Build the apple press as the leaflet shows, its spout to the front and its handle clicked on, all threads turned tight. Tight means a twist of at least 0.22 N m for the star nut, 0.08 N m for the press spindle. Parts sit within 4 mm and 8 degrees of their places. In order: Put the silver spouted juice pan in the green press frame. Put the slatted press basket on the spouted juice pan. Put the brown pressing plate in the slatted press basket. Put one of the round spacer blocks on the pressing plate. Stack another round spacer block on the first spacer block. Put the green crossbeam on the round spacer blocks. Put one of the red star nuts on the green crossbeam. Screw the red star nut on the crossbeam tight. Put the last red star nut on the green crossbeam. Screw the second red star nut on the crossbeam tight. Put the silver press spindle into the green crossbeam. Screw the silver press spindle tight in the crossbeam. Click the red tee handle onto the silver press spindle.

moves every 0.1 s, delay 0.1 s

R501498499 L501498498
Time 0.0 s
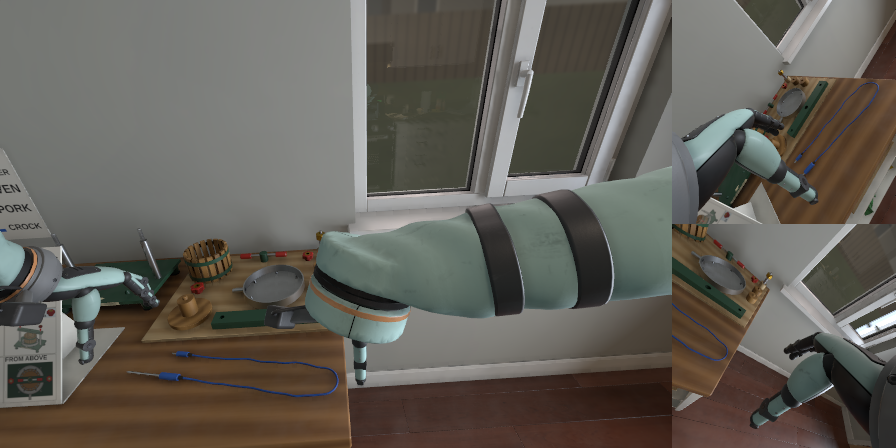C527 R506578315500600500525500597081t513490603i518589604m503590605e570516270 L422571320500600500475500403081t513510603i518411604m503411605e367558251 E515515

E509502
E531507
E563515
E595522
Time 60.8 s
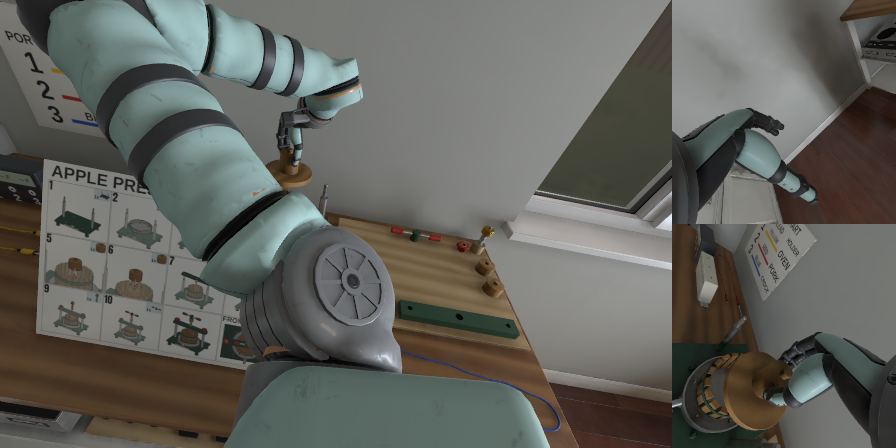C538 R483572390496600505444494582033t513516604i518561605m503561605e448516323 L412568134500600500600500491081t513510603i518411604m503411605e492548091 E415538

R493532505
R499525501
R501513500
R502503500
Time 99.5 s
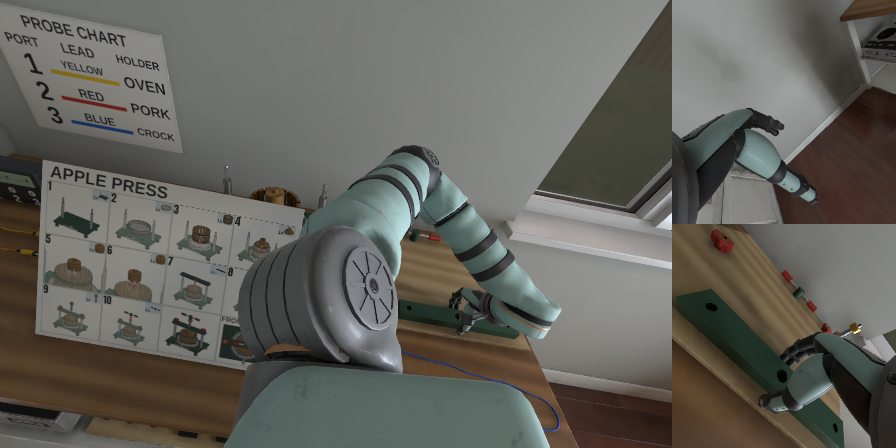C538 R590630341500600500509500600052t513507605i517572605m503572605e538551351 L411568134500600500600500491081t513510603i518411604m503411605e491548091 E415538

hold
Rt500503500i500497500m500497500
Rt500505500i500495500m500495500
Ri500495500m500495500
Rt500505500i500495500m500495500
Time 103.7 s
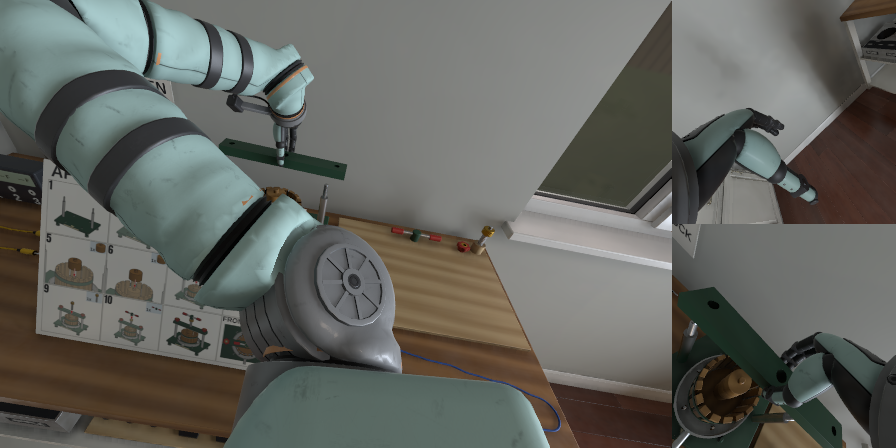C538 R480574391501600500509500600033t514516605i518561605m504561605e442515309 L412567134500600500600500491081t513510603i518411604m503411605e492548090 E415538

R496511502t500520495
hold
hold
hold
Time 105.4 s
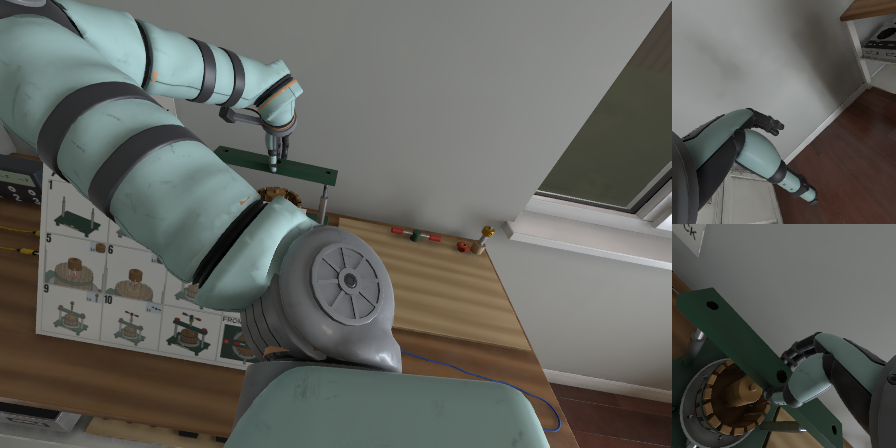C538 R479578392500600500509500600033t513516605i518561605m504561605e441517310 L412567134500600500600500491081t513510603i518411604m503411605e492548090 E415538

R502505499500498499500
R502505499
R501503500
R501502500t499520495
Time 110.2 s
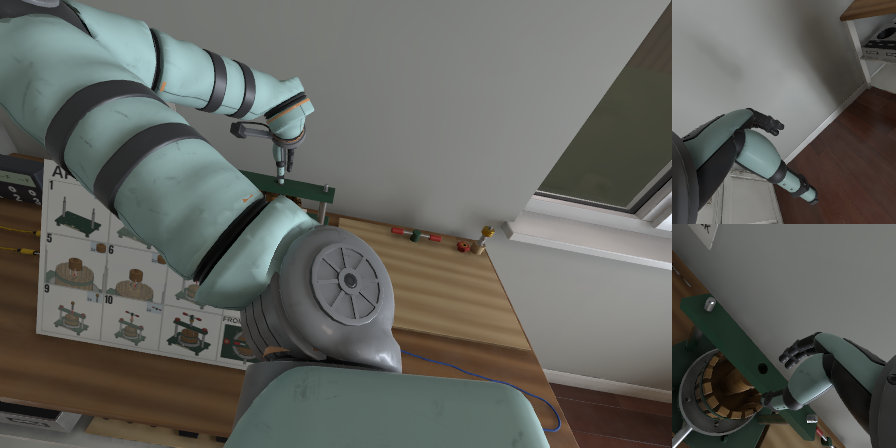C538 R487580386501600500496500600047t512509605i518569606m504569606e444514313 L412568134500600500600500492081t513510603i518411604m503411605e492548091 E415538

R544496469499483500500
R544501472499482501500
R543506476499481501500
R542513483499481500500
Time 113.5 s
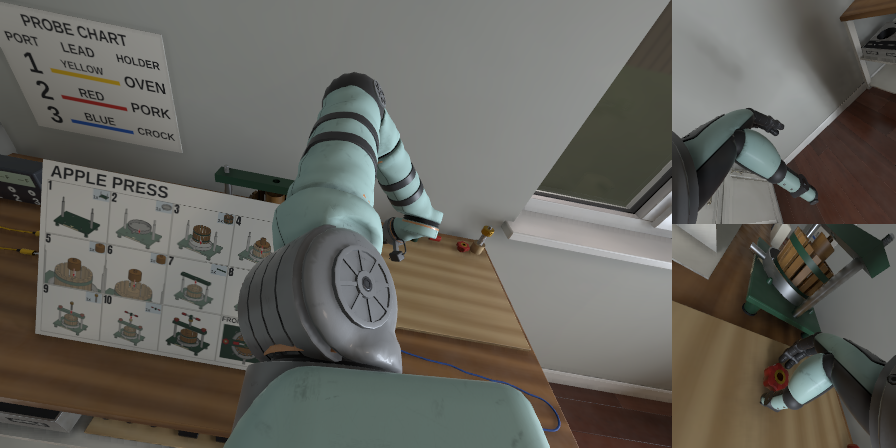C538 R537628378500600500421500561045t512511605i518568606m504568606e511531357 L412568134500600500600500491081t513510603i518411604m503411605e491548091 E415538

Rt500504500i500495500m500494500
Rt500504500i500494500m500494500
Rt500504500i500494500m500494500
Rt500504500i500494500m500494500
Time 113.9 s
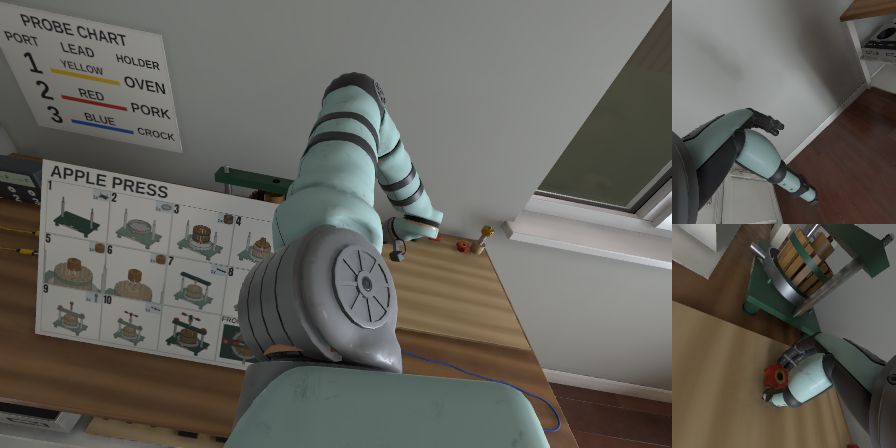C538 R537628378500600500421500561034t513515605i518562606m504561606e511531356 L412567134500600500600500491081t513510603i518411604m503411605e491548091 E415538

Rt500502499i500498499m500499499
Rt501508499i500495499m500498499
Rt501515497i500492498m500497498
Rt501518496i500490497m500495498
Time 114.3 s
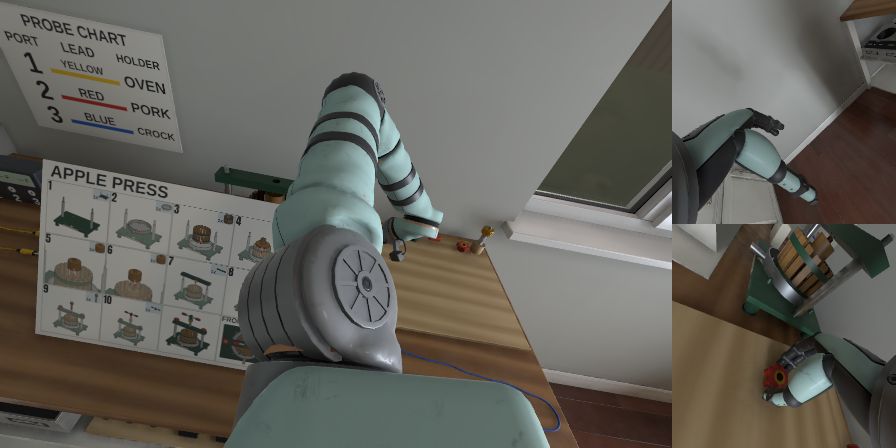C538 R537628378500600500421500561031t513516605i518559605m504559605e511531356 L412567134500600500600500491081t513510603i518411604m503411605e491548091 E415538

Rt501514497i499492498
Rt501512498
Rm500495499
hold
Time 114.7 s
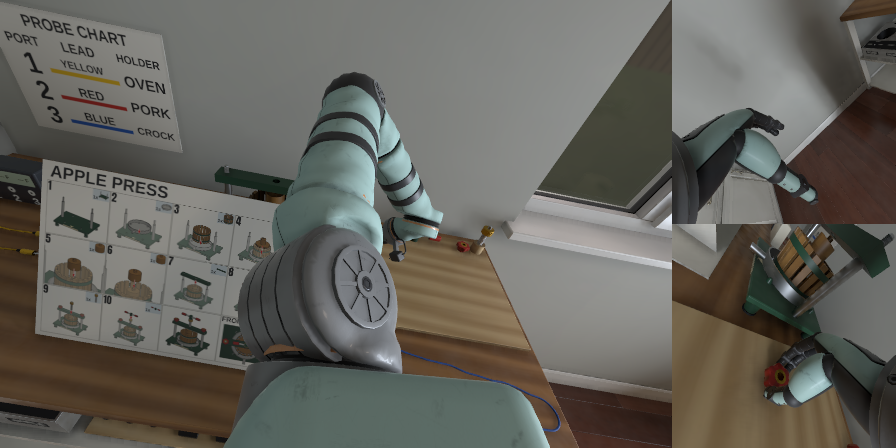C538 R537628378500600500421500561029t513517604i517559605m503559605e511531356 L412567134500600500600500491081t513510603i518411604m503411605e491548091 E415538

R501497500
R501484500
R500469499
R500457499t501513497i500492498
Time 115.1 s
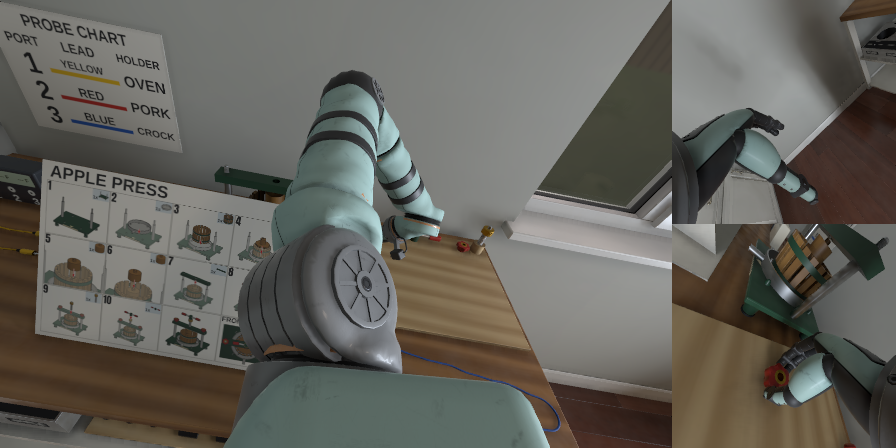C538 R537625378500600500421500561029t513517605i517559605m503559605e509529356 L411567134500600500600500491081t513510603i518411604m503411605e491548090 E415538

R499449500t501515497i500491498m500494498
R494447501t501517496i500489498
R488448502500498501500
R481452503500491501500t501517496
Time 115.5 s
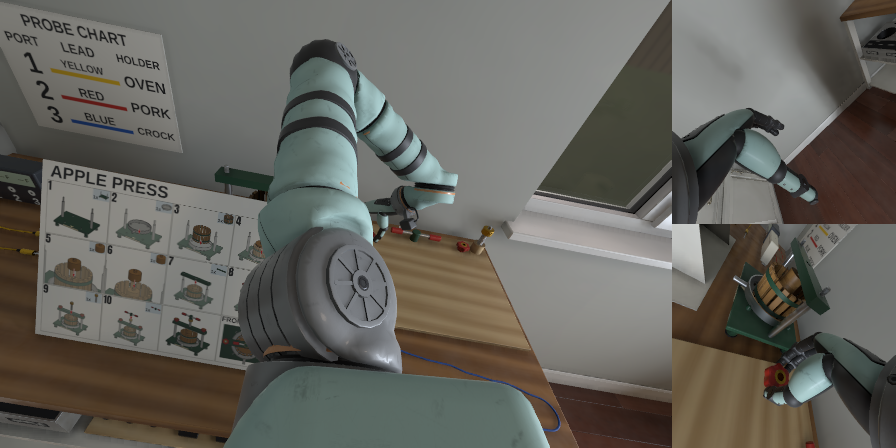C538 R535602378500600500421500561029t513517604i518559605m503559605e494520353 L412567134500600500600500492081t513510603i518411604m503411605e491548091 E415538

R474454505499485501500
R469458506499483500500
R464462507500483500500
R460466508500483501500
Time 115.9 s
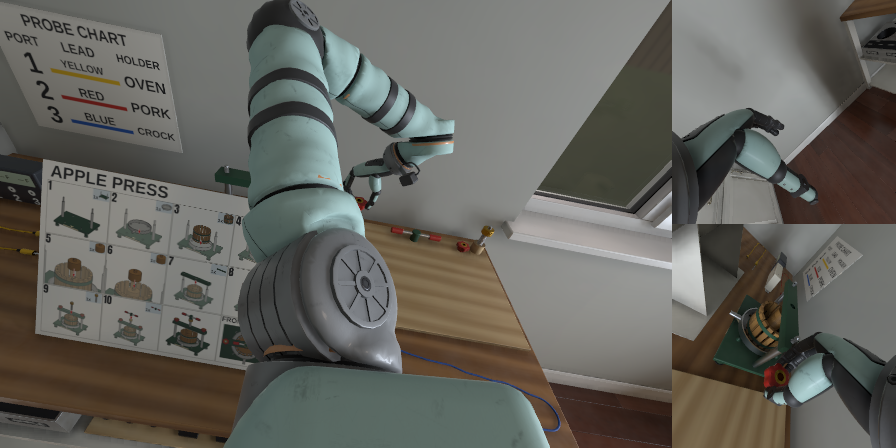C538 R522583381501600500409501542029t512517604i518558606m503559605e482511346 L412567134500600500600500492081t513510603i518411604m503411605e491548091 E415538

R457471509500483501500
R456477509500483501500
R455483509500483501500
R454488509499483501500
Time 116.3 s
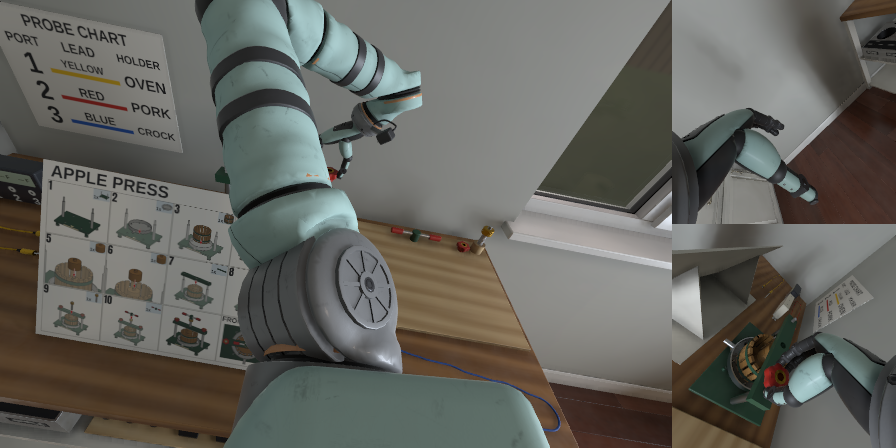C538 R503571385501600500401501517029t512517604i518558606m503559605e474506338 L412567134500600500600500492081t513510603i518411604m503411605e492548091 E415538

R453492510500482501500
R451495510500482501500
R449498510500483501500
R449500510500484501500
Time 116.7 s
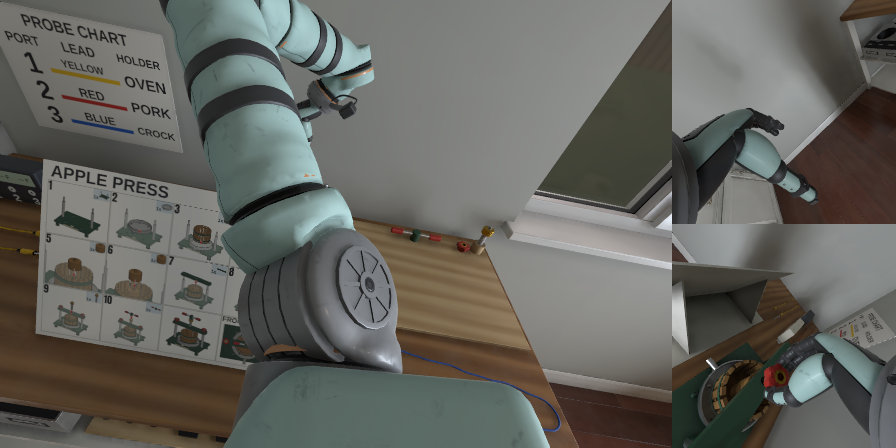C538 R480569389501600499401501490029t512517604i518558606m503559605e468506335 L412567134500600500600500491081t513510603i518411604m503411605e492548091 E415538

R449501510501483501500
R451503510501483501500
R455505509500485501500
R469512507500490501500
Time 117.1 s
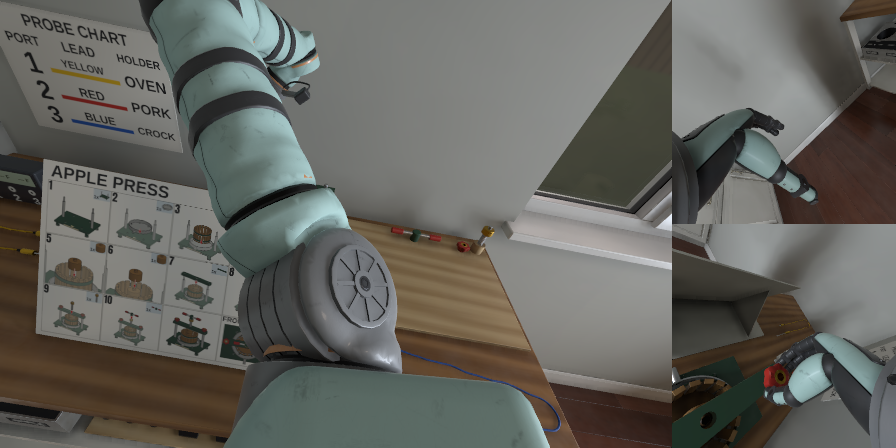C538 R458570393501600499407501464029t512517604i518558606m503559605e465511337 L412567134500600500600500491081t513510603i518411604m503411605e492548091 E415538

R485518504
R496513501501499501500
hold
Rt501515497i499491498
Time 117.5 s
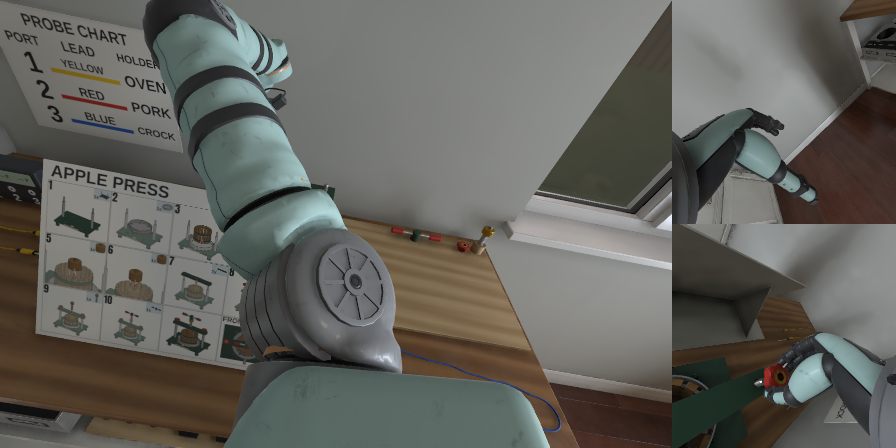C539 R451576395501600500409501458029t512517604i518558606m503559605e464516338 L412567134500600500600500491081t513510603i518411604m503411605e492548090 E415538

Rt501512498i499492498m501495499
hold
hold
hold
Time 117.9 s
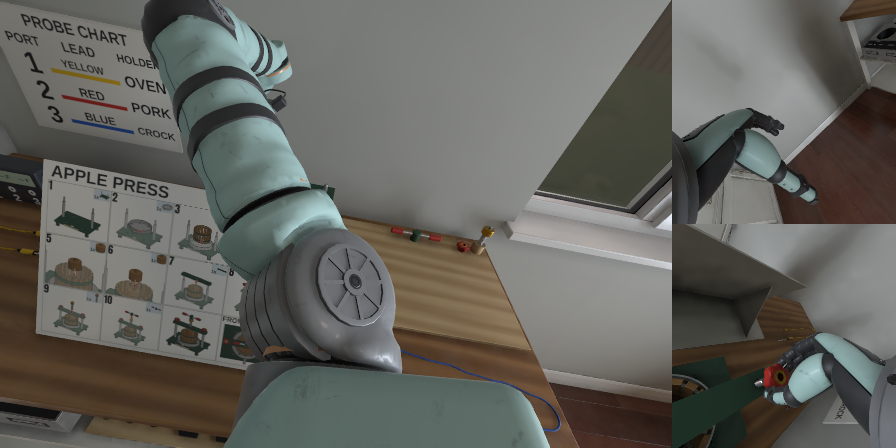C538 R451576395500600500409500458029t512517605i517559606m503559606e464516338 L412567134500600500600500491081t513510603i518411604m503411605e492548091 E415538

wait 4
R501498499
hold
hold
R500504498
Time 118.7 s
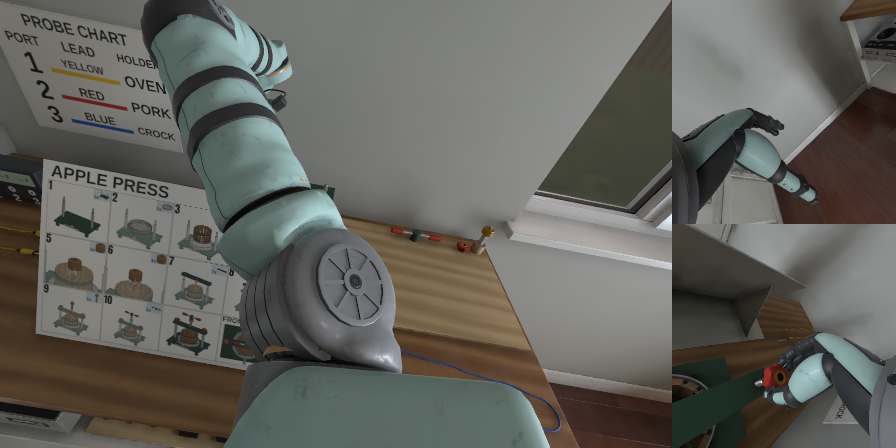C538 R451576395500600500409500458029t512516605i517558606m504559606e464515338 L412567134500600500600500491081t513510603i518411604m503411605e492548090 E415538

R499509497
R500509498
R500506499
R501503499
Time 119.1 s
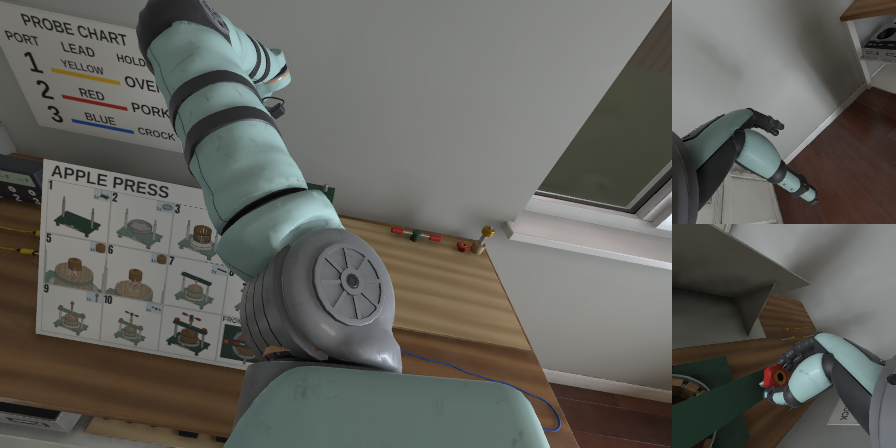C538 R451580394500600500409500458029t512516605i517558606m504559606e462517338 L412567134500600500600500491081t513510603i518411604m503411605e492548090 E415538

Rt501514497
Rt501513497i500493498
hold
hold
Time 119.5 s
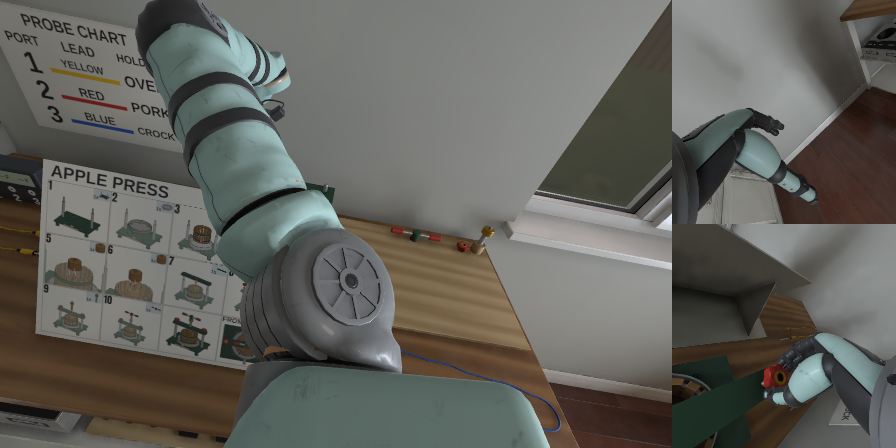C538 R451581394500600500409500458029t512516604i518558605m504558606e462518338 L412567134500600500600500491081t513510603i518411604m503411605e492548090 E415538

hold
hold
hold
R501502500
R501505500
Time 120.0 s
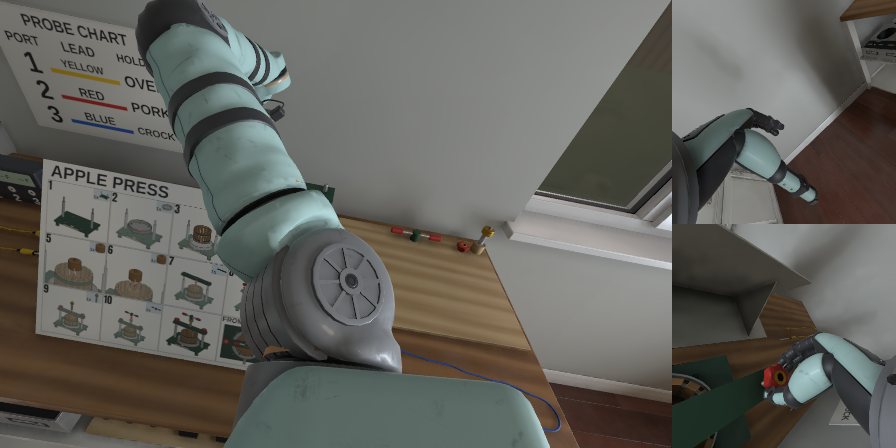C538 R451581394500600500409500458029t512516604i518558605m504558606e462518338 L412567134500600500600500491081t513510603i518411604m503411605e492548090 E415538

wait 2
Rt502516497i499492498
Rt502514498i499493499m500496499
Rt502515497i499492498
Rt502517497i500491498
Rt502519496i500490497m500495498
hold
R500500499500504500500t502520495i499489497m500494498
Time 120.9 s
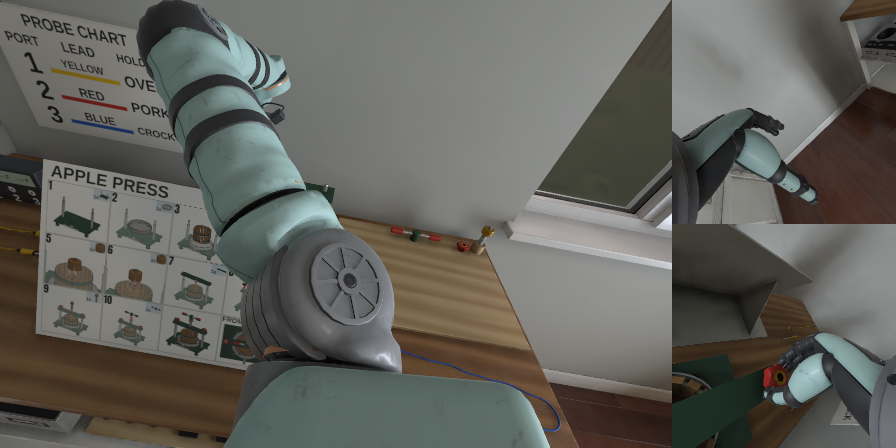C538 R451582394500600500409500458029t513516605i518558605m504558605e462519338 L412567134500600500600500491081t513510603i518411604m503411605e492548091 E415538

R499500500500522500500t502522494i499488497e492493490
R499499501500541500500m500494498
R499499500500550500500
R499499501500552500500t502522494
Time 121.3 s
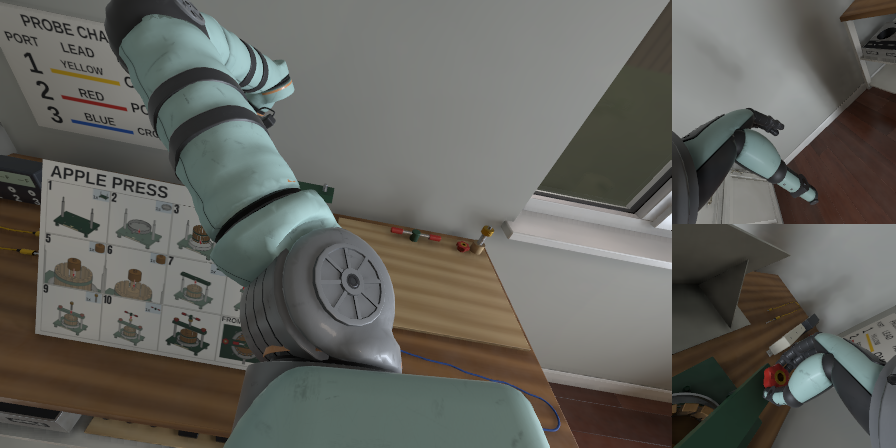C538 R450582394500600500400500510028t512516604i518557605m503558605e454515330 L412567134500600500600500492081t513510603i518411604m503411605e491548091 E415538

R500499501500552500500
R501499501501553500500
R501499502501552500500
R502499501500552500500
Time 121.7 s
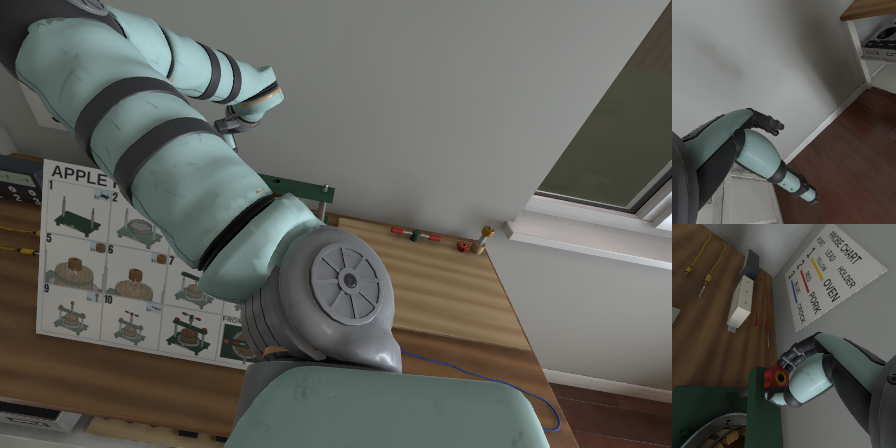C538 R450582395500600500438500578028t512517604i518557605m503558605e442519314 L412568134500600500600500492081t513510603i518411604m503411605e492548091 E415538

R502499501500552499500
R502499501500552499500
R502499500501552499500
R503499500501552499500
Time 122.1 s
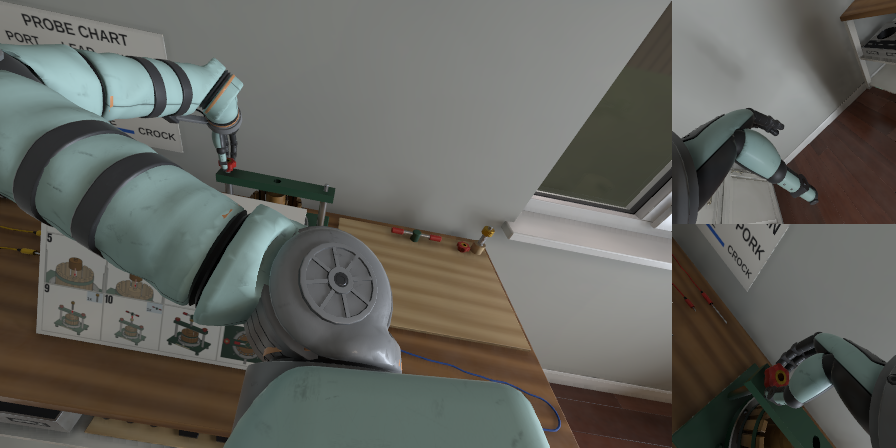C538 R451582395499600499502501600028t512517604i518558605m503559605e435527304 L412568134500600500600500492081t513510603i518411604m503411605e492548091 E415538

R503499500501552500500
R503499500500552499500
R503499500500552499500
R503499499500552499500
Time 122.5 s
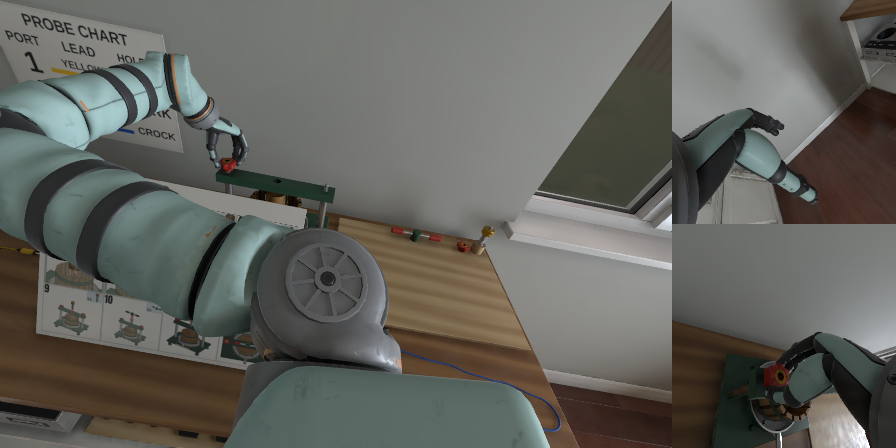C538 R451582395499600499573501568028t513518604i518559606m503559605e432539304 L412567134500600500600500491081t513510603i518411604m503411605e492548091 E415538

R503499499500552500500i499486496m501492498
R503499498501549500500t501516496i499489497m500494498e520486539
R503499498501531500500t500506499i500497499m500498499
R502498499500513500500t499500500i500501500m500501500
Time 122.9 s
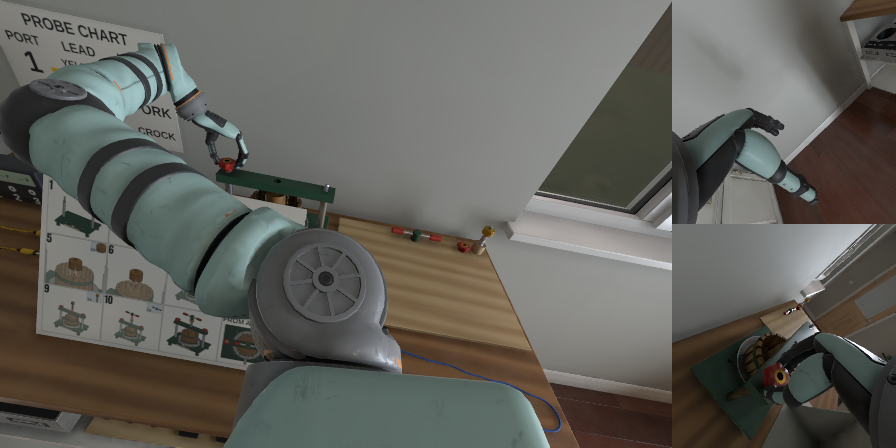C539 R452583394501600501600499498029t514516604i518558605m503558605e439537320 L412567134500600500600500491081t513510603i518411604m503411605e492548090 E415538

Rt499500500i500502500m500502500
R501499499500501501500t500499500i500503500m500503500
Ri500503500m500504500
Rt500496500i500507500m500507500
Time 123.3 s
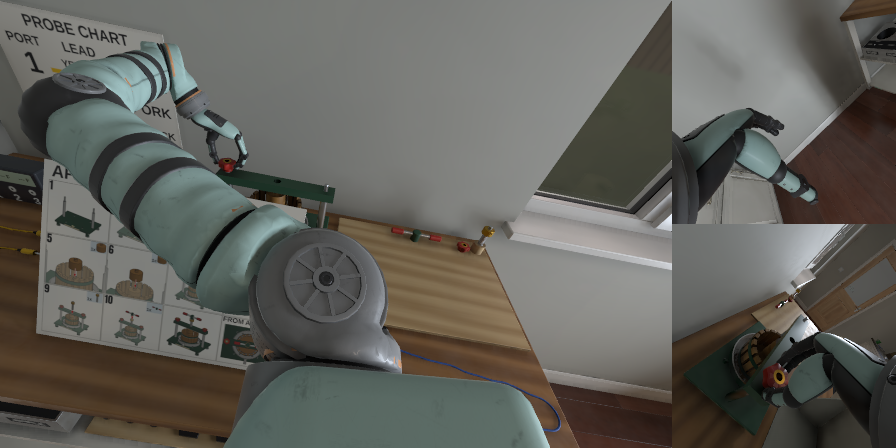C538 R452582395501600500600499494035t513514605i518561605m503561605e440536322 L412568134500600500600500491081t513510603i518411604m503411605e492548091 E415538

Rt499495500m500506500
hold
Rt500499500
Rt500501500
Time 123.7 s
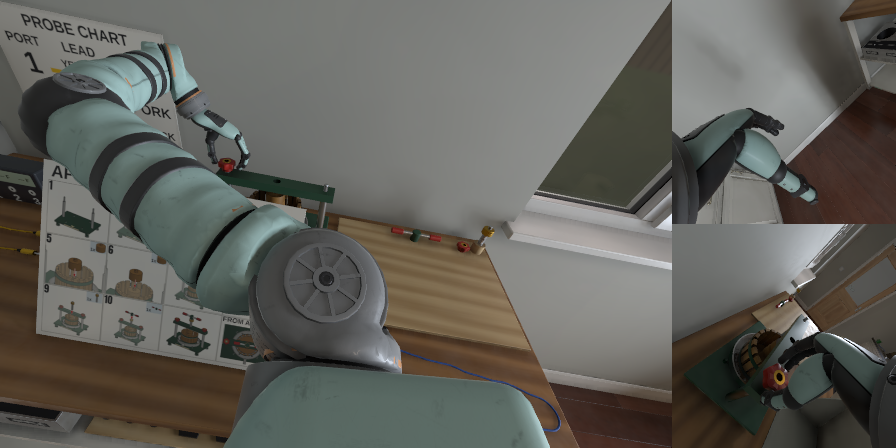C538 R452582395500600500600500494045t513510605i518567605m503567605e440536322 L412567134500600500600500491081t513510603i518411604m503411605e492548091 E415538

R501499500500488501500
R501499500499467501500
R501499499500453500500
R500498499501449500500e484506462
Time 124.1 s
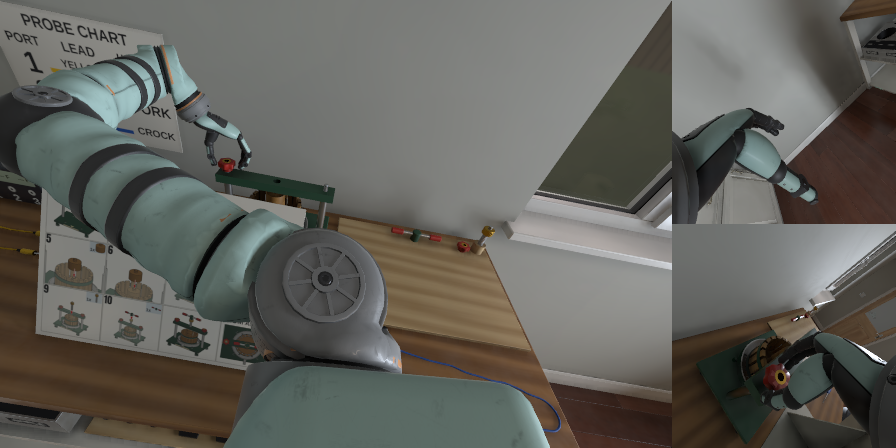C538 R452583395499600499593501537043t513511605i518567605m503567605e434540311 L412567134500600500600500492081t513510603i518411604m503411605e492548090 E415538

R500497500500448500500
R501498500500448500500
R501499501501448500500
R501499501501448500500e508464498
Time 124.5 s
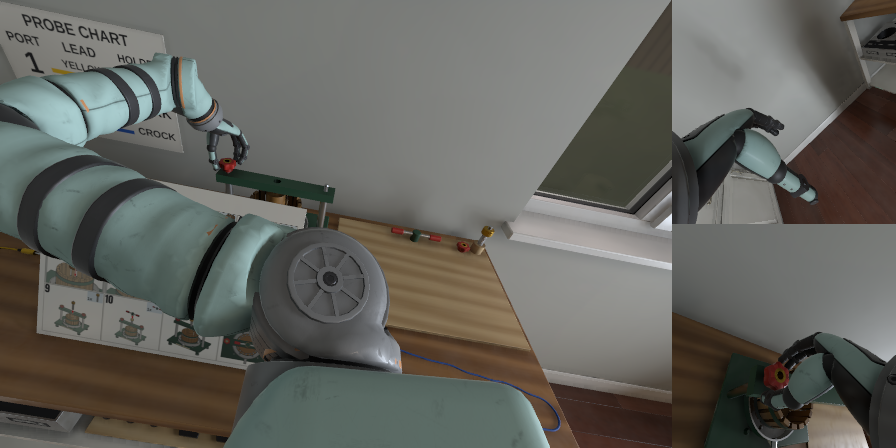C538 R451583395499600499538501593043t513511605i518567605m503567605e432534301 L412568134500600500600500492081t513510603i518411604m503411605e492548091 E415538

R502498500501449500500
R501499500500449500500
R501499500500448501500
R501499500500448501500
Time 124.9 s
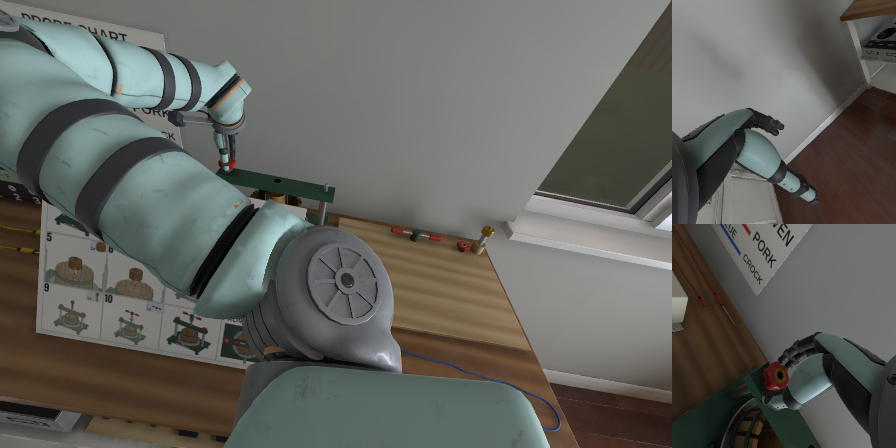C538 R451582395501600500460501592043t513511605i518567605m503567605e440518309 L412567134500600500600500492081t513510603i518411604m503411605e492548091 E415538

R501499501499448501500
R500499501499448501500
R500498500499448501500
R501498499499448501500
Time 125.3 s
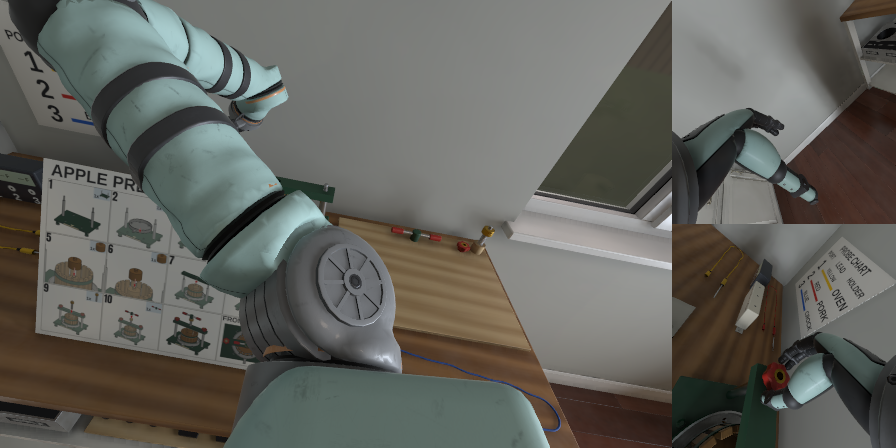C538 R451582395501600500407501536043t513511605i518567605m503567605e452513325 L412567134500600500600500491081t513510603i518411604m503411605e492548091 E415538

R502499499499448501500
R502499499499448501500
R502498500499459501500t500505500i500495500m500495500e523509525
R502498500500479500500
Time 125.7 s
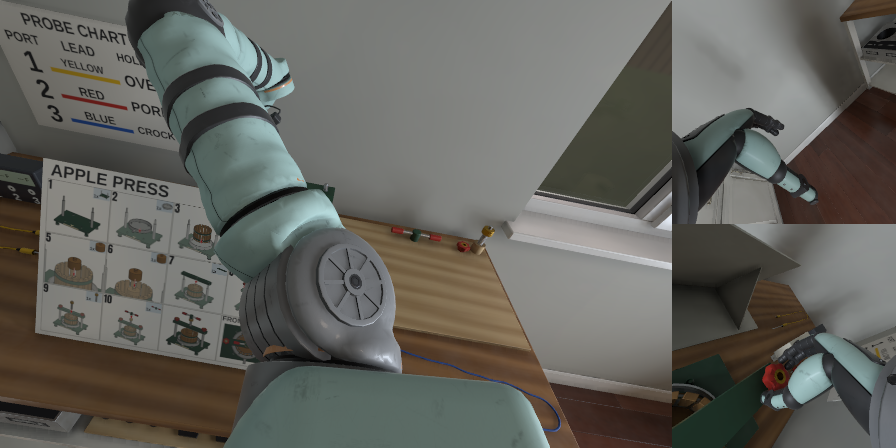C538 R451582394500600500407500464042t513512605i518566605m503566605e464516338 L412567134500600500600500491081t513510603i518411604m503411605e492548090 E415538

R502498499500493500500t500505500i500495500m500495500
Rt500505500i500495500m500495500
R501498499t500504500i500499500m500495500
Rt500504500m500495500
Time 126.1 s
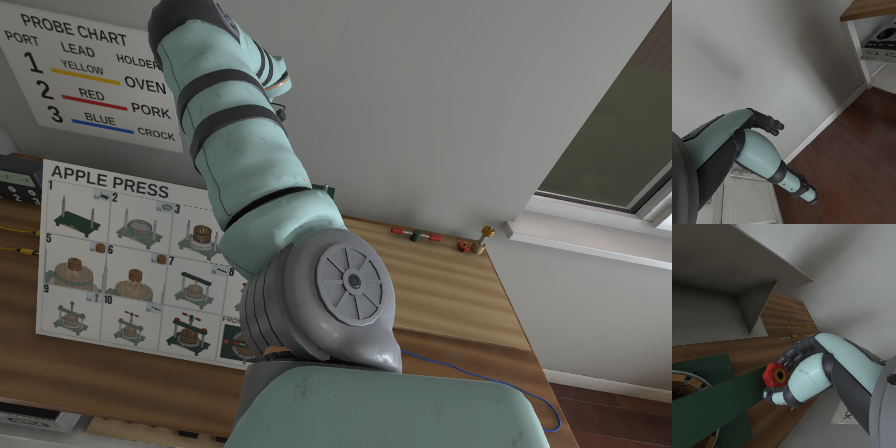C538 R451582395500600500409500458032t513516605i518561606m503561605e464517339 L412568134500600500600500491081t513510603i518411604m503411605e492548091 E415538

R501499500500512500500t500504499i500497499m500499499
R501499500500533500500t501512497i500491498m500497498
R501499499500547500500t502518495i499487497m500495498
R501498499500551500500t502520495i499486497m500494498e474491469
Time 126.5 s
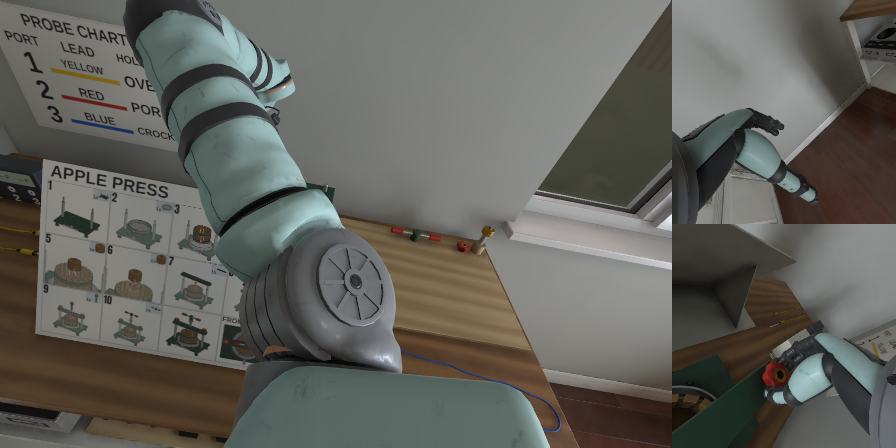C538 R451583394500600500400500501029t512518604i518561605m503560605e458514332 L412567134500600500600500492081t513510603i518411604m503411605e492548090 E415538

R500498499500551500500
R501498500501551500500i499485496m501493498
R501498500501552499500
R501498499500552499500e470515461
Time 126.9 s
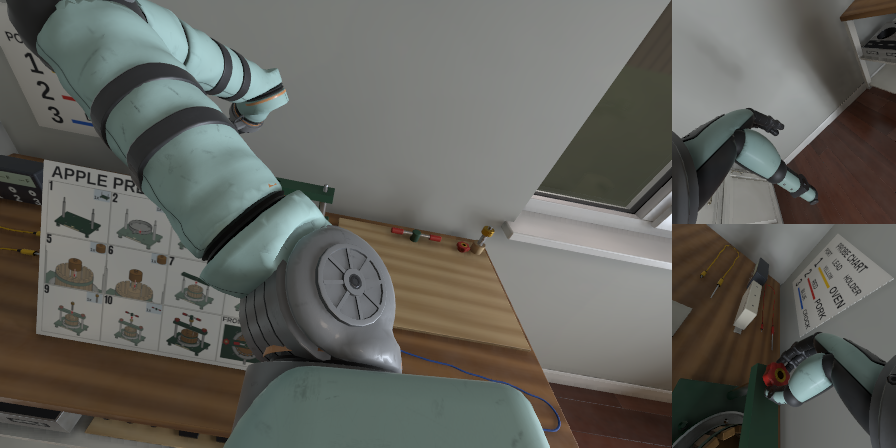C538 R451583395500600500431500572028t512519604i518560605m504559605e445515317 L412568134500600500600500492081t513510603i518411604m503411605e492548091 E415538

R501498499500551500500
R501499499500551500500
R501499499500551499500
R501498499500551499500
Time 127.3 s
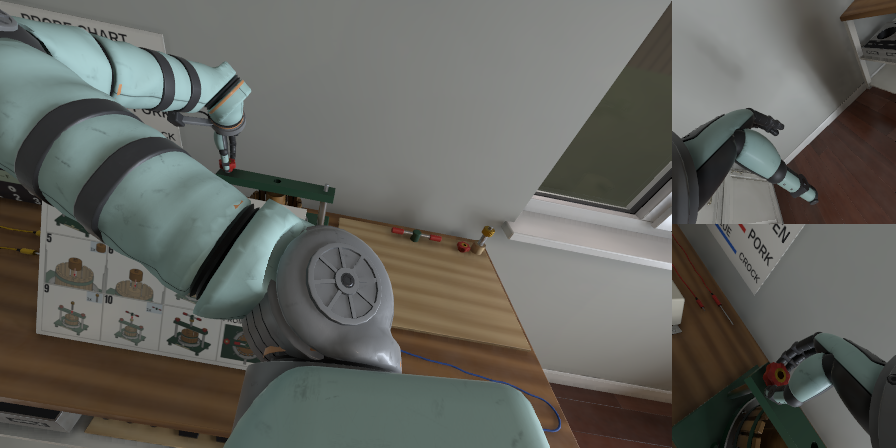C538 R452583394499600499503501600028t512519604i518560605m504559605e435524303 L412567134500600500600500492081t513510603i518411604m503411605e492548090 E415538

R501499499500551499500
R501499499500552499500
R501499499500552499500t503519494
R501499499500552499500
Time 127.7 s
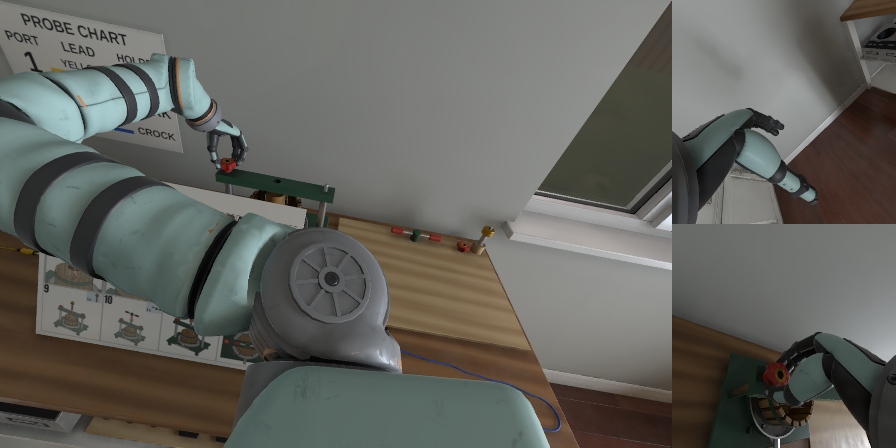C538 R451583394499600500574501568028t513519604i518560605m504559605e432538304 L412567134500600500600500491081t513510603i518411604m503411605e492548090 E415538

R501499499500552499500
R501499500500551499500
R501498500500540500500t501510498i499492498m500497499
R501498500500521500500t499500500i500500501m500500501e513491521
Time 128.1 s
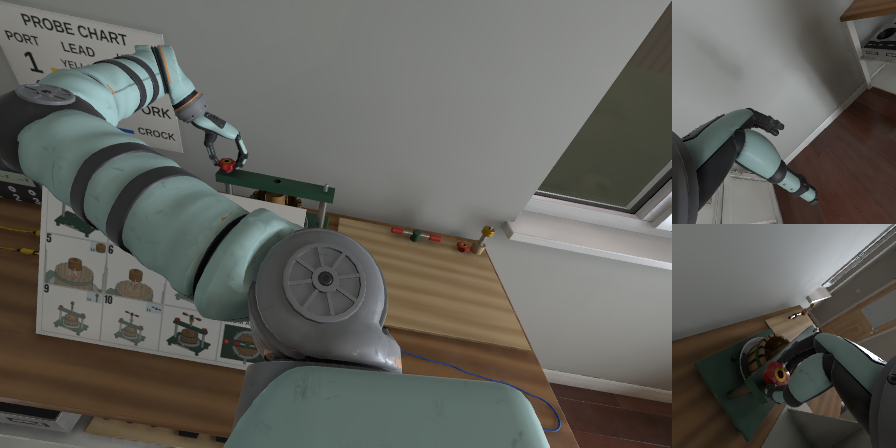C538 R451583394500600500600500507028t514519604i518561605m504559605e437538316 L412567134500600500600500491081t513510603i518411604m503411605e492548090 E415538

R501498499500508500500t500499500i500501500m500501500
Rt500499500i500502500m500502500
Rt501499500i500502499m500502499
Rt500498500i500502500m500503500
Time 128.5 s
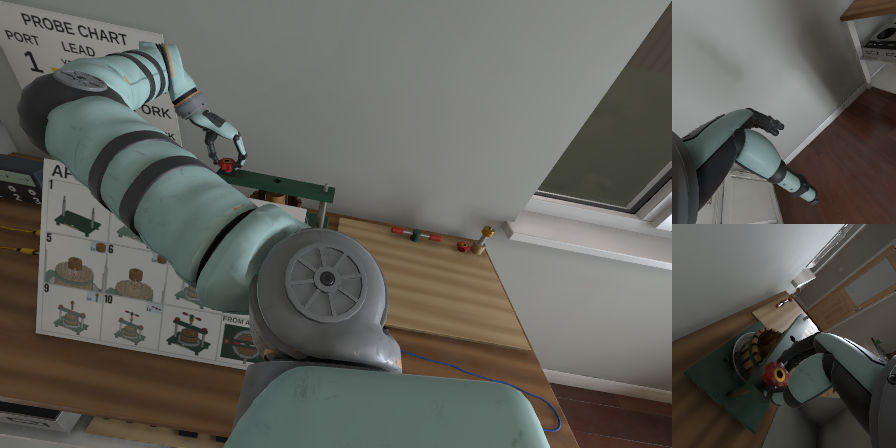C538 R451583394501600500600499494033t513517604i518563605m504561605e440536322 L412567134500600500600500491081t513510603i518411604m503411605e492548091 E415538

Rt500494500i500505500m500505500
Rt500495500i500504500m500505500
Ri500502500
Rt500499500m500502500
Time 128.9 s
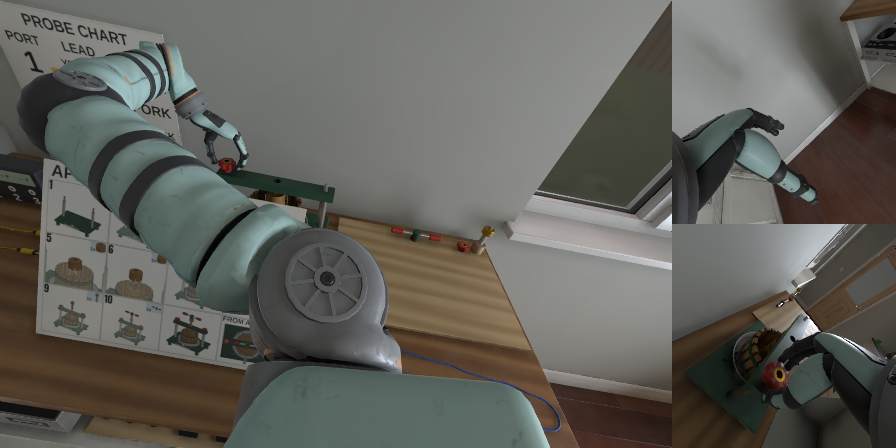C538 R451583394500600500600500495042t513512604i518567605m504566605e440536322 L412567134500600500600500491081t513510603i518411604m503411605e492548091 E415538

R501499500500488501500
R501499500500467501500
R501498499500453500500e480509460
R502498499500449500500
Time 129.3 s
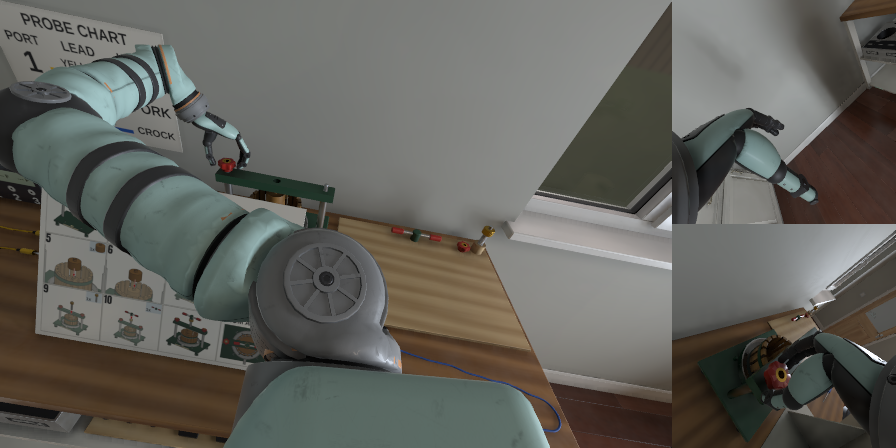C538 R451583394499600500596501527043t513512604i518567605m504567605e436538315 L412567134500600500600500491081t513510603i518411604m503411605e492548090 E415538

R502498499501448500500
R502498500501448500500
R503498501501448499500e504469488
R502498501501448500500
